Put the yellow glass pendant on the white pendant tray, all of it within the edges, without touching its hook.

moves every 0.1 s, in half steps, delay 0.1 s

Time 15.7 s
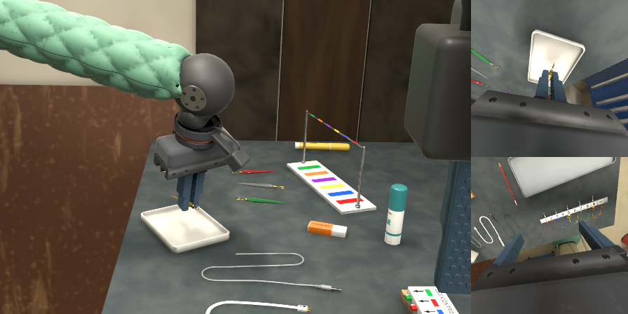C521 R525536294500600500493500400110e495495172 L484601466487596526416503446007e369518471

L496500499
L496496499500502502500
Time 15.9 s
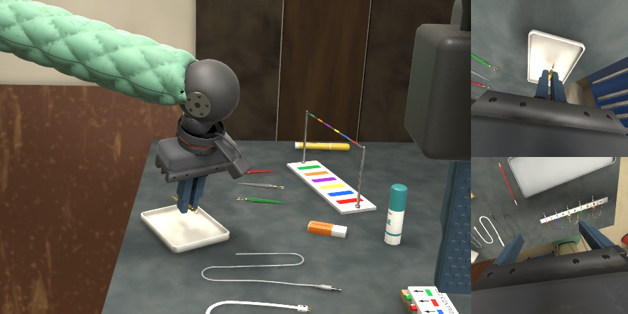C521 R525536294500600500493500400110e495495172 L484602466484595528415501448007e371518471

L498496498
hold
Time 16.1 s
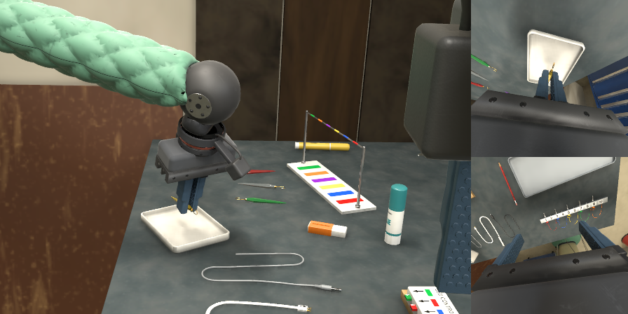C521 R525536294500600500493500400110e495495172 L483602466483595528414500449007e371518471

L500502498
L498510498
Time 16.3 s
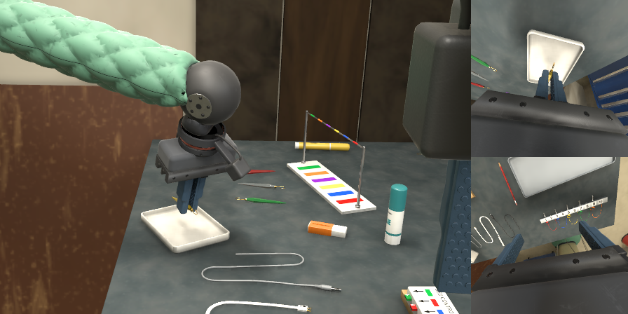C521 R525536294500600500493500400110e495495172 L483602466483595528414500449007e371518471

L498520498e517514503
L498526498
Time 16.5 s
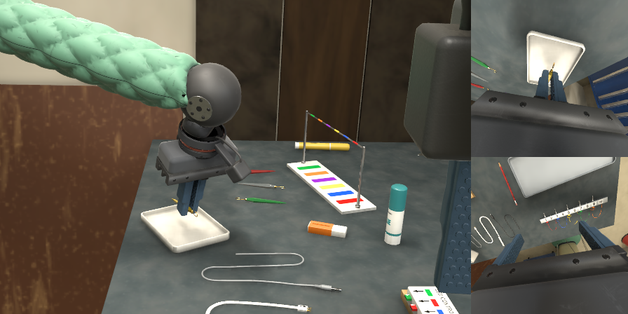C521 R525536294500600500493500400110e495495172 L484603466483595528414500449007e372518471

L498524500
L496520501
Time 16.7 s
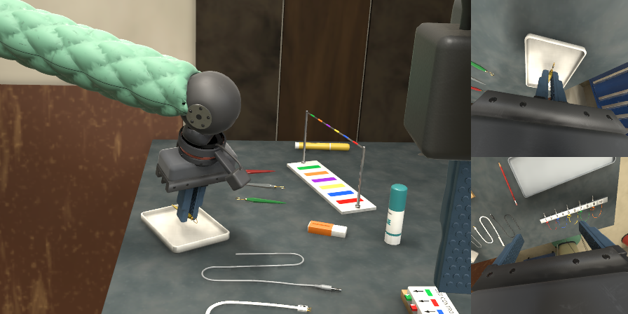C521 R525536294500600500493500400110e495495172 L484606466483595528414500449007e372519471

L498512498
L497506496
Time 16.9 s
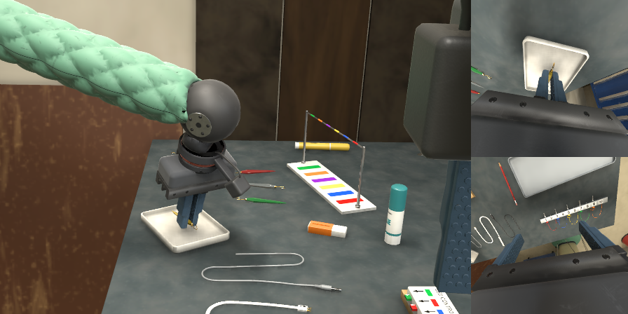C521 R525536294500600500493500400110e495495172 L483609466483595528414500449007e373519472

hold
L498498498
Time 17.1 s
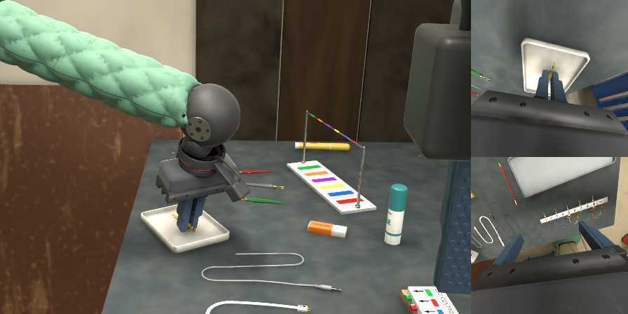C521 R525536294500600500493500400110e495495172 L483610466483594528414500449007e373519472

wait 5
L500496498
hold
hold
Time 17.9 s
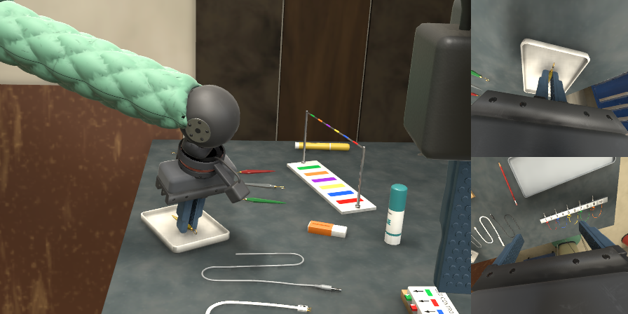C521 R525536294500600500493500400110e495495172 L483611466483595528414500449007e373519472

hold
L498496498500498500527
hold
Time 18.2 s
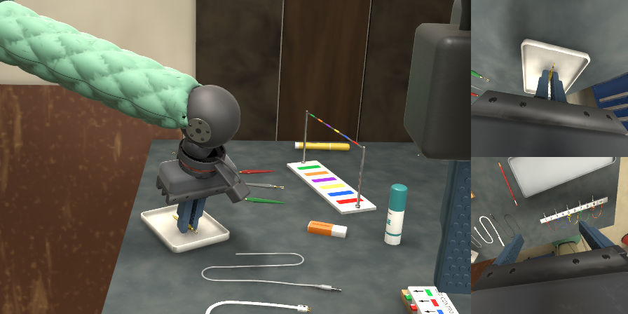C521 R525536294500600500493500400110e495495172 L483611466483595528414500449007e373519472

hold
hold
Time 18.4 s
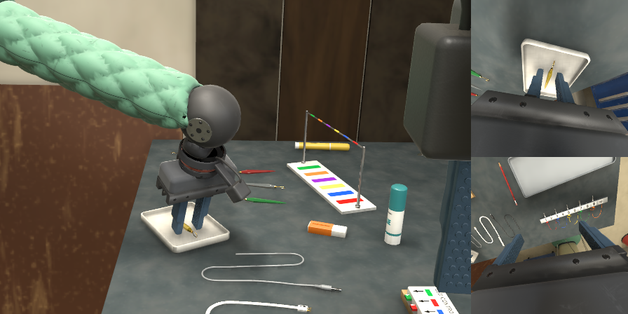C521 R525536294500600500493500400110e495495172 L483611466483595528415500448034e373519472

L500492498
L500480498
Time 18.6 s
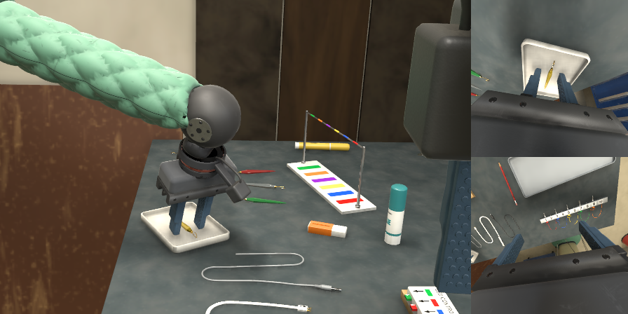C521 R525536294500600500493500400110e495495172 L483611466483595528415500448034e373519472

L498460498
L496436499
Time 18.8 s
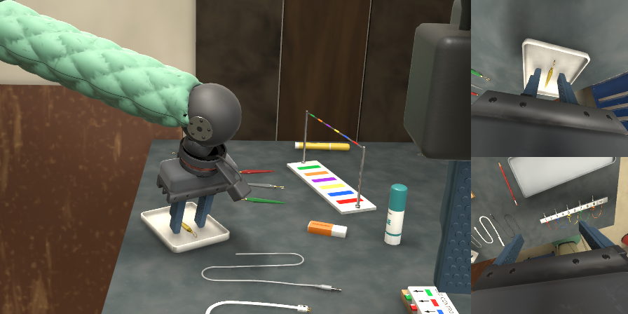C521 R525536294500600500493500400110e495495172 L484609466483595528414500448034e373519472

L496424499500500500536
L498418498
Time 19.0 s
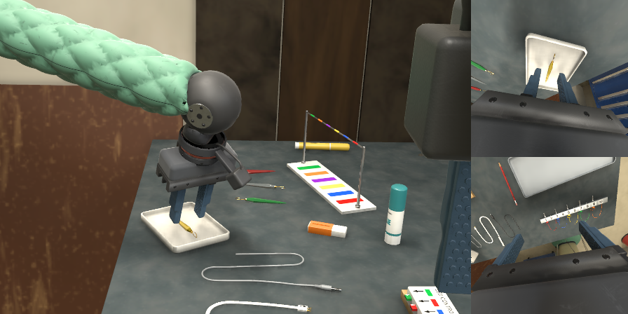C521 R525536294500600500493500400110e495495172 L483604466483595528414500448034e371519471

L500426498
L500440498
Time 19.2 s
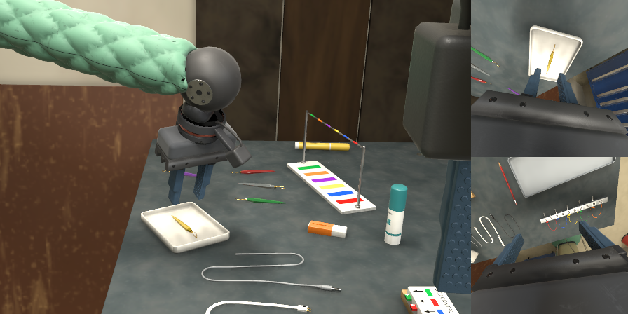C521 R525536294500600500493500400110e495495172 L483595466483595528414500448034e370518471

L498460498
L498480498
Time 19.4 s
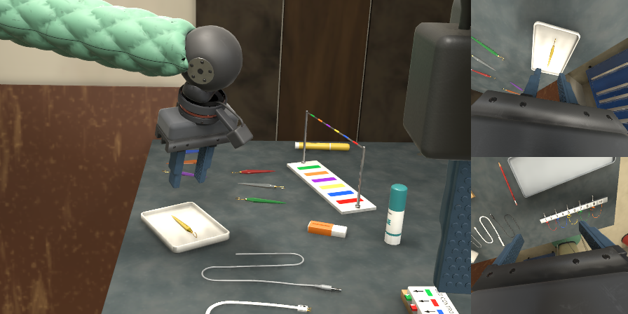C521 R525536294500600500493500400110e495495172 L484590466483595528414500448034e369518471

hold
hold
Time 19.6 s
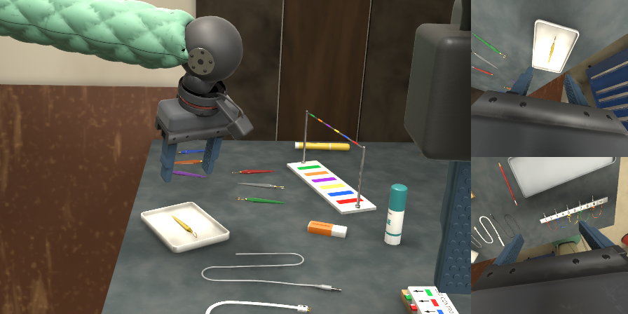C521 R525536294500600500493500400110e495495172 L484587466483595528414500448070e368518471

hold
hold
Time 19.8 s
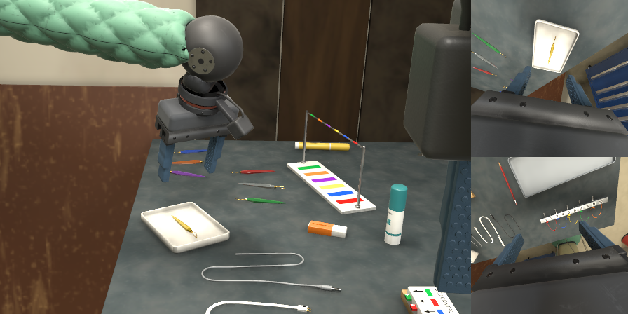C521 R525536294500600500493500400110e495495172 L484587466483595528414500448070e369518471

L498496498
hold
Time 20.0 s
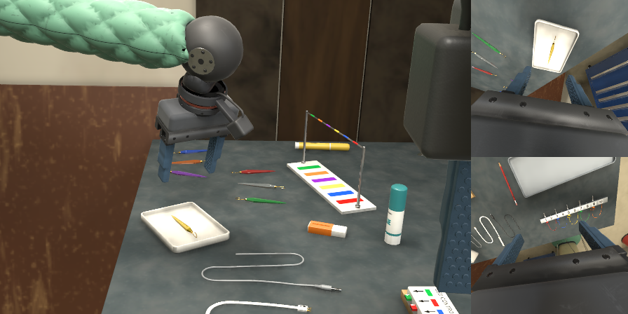C521 R525536294500600500493500400110e495495172 L483587466483595528415500448070e369518471

hold
hold
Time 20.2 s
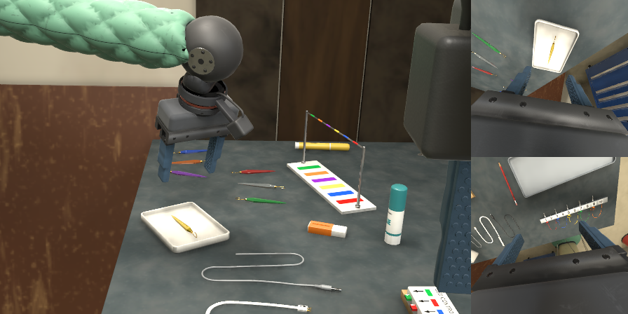C521 R525536294500600500493500400110e495495172 L483587466483595528414500448070e369518471

hold
hold
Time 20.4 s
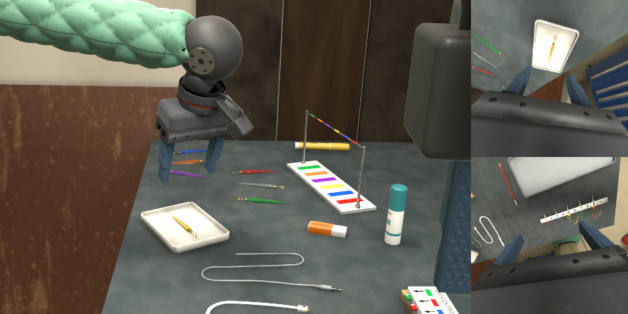C521 R525536294500600500493500400110e495495172 L483587466483595528414500448070e369518471

done
